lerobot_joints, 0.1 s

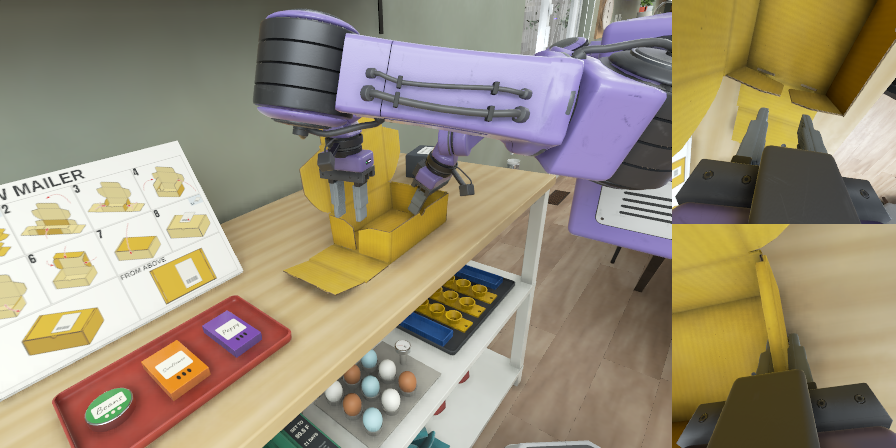R joints 90 32 70 107 -105 -77 106, 527 -70 23, 47 3 -88, 6 -100 0, 14. L joints 109 44 64 102 -52 -89 3, 505 182 110, 0 -1 -100, -97 -23 0, 38. Torso joints 757. Base. Camera -8 668 423, 68 -59 -43, -69 -72 -10
{"right_j1.pos": 89.7, "right_j2.pos": 31.6, "right_j3.pos": 69.7, "right_j4.pos": 107.3, "right_j5.pos": -104.7, "right_j6.pos": -76.9, "right_j7.pos": 106.3, "right_grip.pos": 14, "left_j1.pos": 109.3, "left_j2.pos": 43.8, "left_j3.pos": 64.0, "left_j4.pos": 101.8, "left_j5.pos": -52.1, "left_j6.pos": -89.4, "left_j7.pos": 3.2, "left_grip.pos": 41, "t1.pos": 757.5, "forward.pos": 0.0, "left.pos": 0.0, "turn_left.pos": 0.0}

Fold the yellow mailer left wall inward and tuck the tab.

{"right_j1.pos": 89.3, "right_j2.pos": 31.4, "right_j3.pos": 69.2, "right_j4.pos": 107.4, "right_j5.pos": -106.5, "right_j6.pos": -77.0, "right_j7.pos": 107.6, "right_grip.pos": 9, "left_j1.pos": 112.6, "left_j2.pos": 49.0, "left_j3.pos": 60.1, "left_j4.pos": 103.4, "left_j5.pos": -52.2, "left_j6.pos": -88.7, "left_j7.pos": 17.7, "left_grip.pos": 35, "t1.pos": 757.9, "forward.pos": 0.0, "left.pos": 0.0, "turn_left.pos": 0.0}
